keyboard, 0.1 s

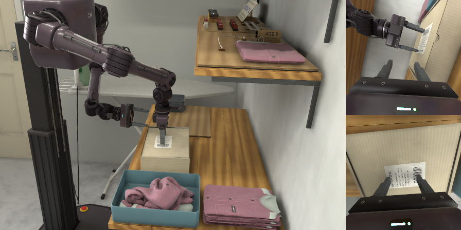R -30 693 1314, 2 100 0, -4 0 -100, 72. L -119 648 1415, 95 1 -31, -7 98 -18, 60. Base. Camera 798, 1 41 91, 100 -2 0

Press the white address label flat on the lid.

L> f1
